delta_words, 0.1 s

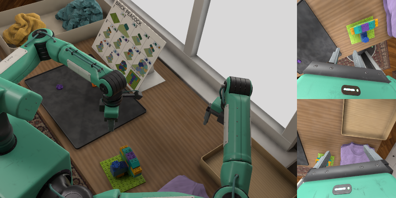R 352 947 766, 0 100 0, 81 0 -58, 110. L -38 1016 823, 0 100 0, 0 0 -100, 43. Camera 1225, 7 73 68, 100 -10 0

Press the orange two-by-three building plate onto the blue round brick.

R right 0 tipaway 0 L left 14 down 6 away 53 cw 10
